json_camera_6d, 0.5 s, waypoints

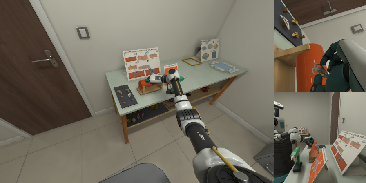R 99 -78 806, -38 14 92, -91 -25 -33, 11, tips 18 28 106, 18 64 108, 6 44 69, -10 41 61, -21 40 55. Base. Camera 594, 3 -73 -68
{"arm": {"position": [0.099, -0.078, 0.806], "rotation": [-0.185, 0.958, -0.217, -0.908, -0.251, -0.335], "gripper": 0.011, "thumb": [0.018, 0.028, 0.106], "index": [0.018, 0.064, 0.108], "middle": [0.006, 0.044, 0.069], "ring": [-0.010, 0.041, 0.061], "little": [-0.021, 0.040, 0.055]}, "base": [0.000, 0.000, 0.000]}

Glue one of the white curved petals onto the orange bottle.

{"arm": {"position": [0.101, -0.074, 0.802], "rotation": [-0.185, 0.958, -0.217, -0.907, -0.251, -0.338], "gripper": 0.009, "thumb": [0.017, 0.028, 0.105], "index": [0.018, 0.062, 0.106], "middle": [0.006, 0.044, 0.069], "ring": [-0.010, 0.041, 0.061], "little": [-0.021, 0.040, 0.055]}, "base": [0.000, 0.000, 0.000]}
